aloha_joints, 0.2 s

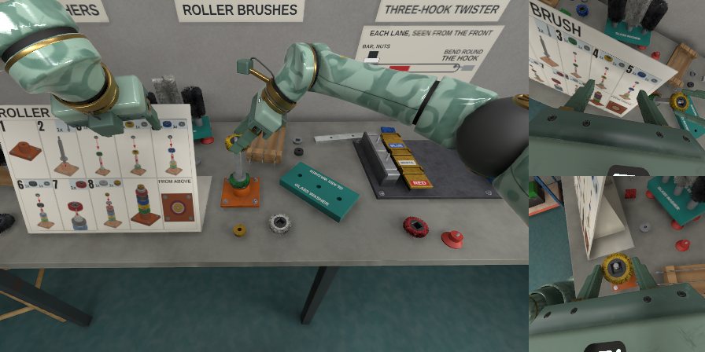R joints 98 12 -89 62 -84 69 -63, 605 60 189, 3 64 -77, 100 -5 0, 52. L joints 142 46 -127 120 -126 80 65, 542 245 266, 56 13 -82, 24 -97 1, 76. Torso joints 282. Base. Head 0 46. Camera 170 0 518, 70 0 -72, 0 -100 0
[2.481, 0.800, -2.212, 2.087, -2.203, 1.399, 1.127, 0.69, 1.710, 0.205, -1.554, 1.085, -1.472, 1.208, -1.108, 0.47, 0.282, 0.000, 0.000, 0.000, 0.002, 0.800]

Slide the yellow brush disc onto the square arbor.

[2.480, 0.800, -2.212, 2.086, -2.203, 1.399, 1.127, 0.69, 1.663, 0.199, -1.561, 1.070, -1.479, 1.171, -1.122, 0.44, 0.282, 0.000, 0.000, 0.000, 0.000, 0.799]
